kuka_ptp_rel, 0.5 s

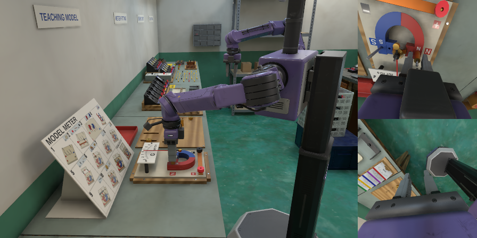R joints 157 51 34 119 -28 -93 -31, 420 -245 244, 0 0 -100, -97 -22 0, 35. L joints 64 112 100 121 -64 -86 -113, 318 502 69, 0 0 -100, -54 84 0, 25. Torso joints 728. Base. Camera -219 1217 558, 54 -77 -35, -82 -57 -2

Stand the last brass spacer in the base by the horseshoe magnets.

R: PTP_REL {A1 -0.22, A2 -0.16, A3 0.08, A4 -0.22, A5 0.03, A6 0.05, A7 -0.10}
L: PTP_REL {A1 0.77, A2 -3.59, A3 10.41, A4 3.09, A5 8.65, A6 -12.59, A7 12.92}
